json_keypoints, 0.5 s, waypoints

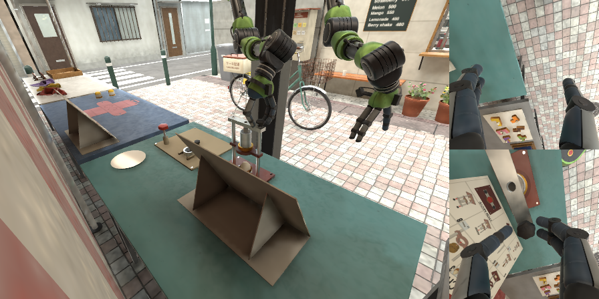R 682 -42 1062, -1 2 -100, -65 76 2, 39, tips 0 -28 145, 12 28 146, -12 28 147. L 661 325 1031, 0 0 -100, -58 82 0, 126, tips 0 75 145, 12 -74 147, -12 -74 147. Base. Camera 1359 -35 1358, -84 -17 -52, -17 98 -4
{"right": {"points": [682.7, -44.6, 1182.1, 700.6, -64.1, 1061.4, 662.6, -19.3, 1062.8], "thumb": [0.0, -28.1, 144.8], "index": [11.5, 27.6, 146.3], "middle": [-11.5, 28.1, 146.7]}, "left": {"points": [661.2, 325.2, 1151.3, 618.7, 384.4, 1031.3, 703.0, 265.1, 1031.4], "thumb": [0.0, 75.2, 145.4], "index": [11.5, -74.1, 146.5], "middle": [-11.5, -74.1, 146.5]}, "base": [0.0, 0.0, 0.000]}

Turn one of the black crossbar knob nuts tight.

{"right": {"points": [653.4, -36.4, 1185.4, 675.2, -59.8, 1065.4, 632.7, -12.1, 1065.4], "thumb": [0.0, -31.1, 145.8], "index": [11.5, 30.2, 146.3], "middle": [-11.5, 29.8, 146.7]}, "left": {"points": [660.9, 325.3, 1151.3, 618.4, 384.7, 1031.2, 702.7, 265.3, 1031.3]}, "base": [-0.1, 0.0, 0.000]}
